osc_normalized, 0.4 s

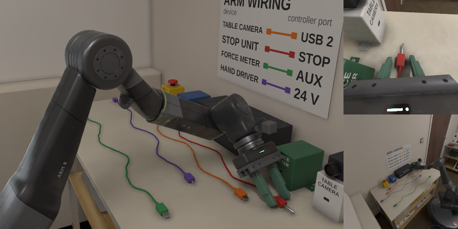R 459 -460 16, -32 -61 -73, -88 47 0, 40. Base. Camera -271 -520 473, 86 38 -35, 41 -91 0

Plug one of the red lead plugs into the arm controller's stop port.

[-0.002, -0.002, 0.005, 0.000, 0.000, 0.000, 0.99, 0.000, 0.000, 0.000]
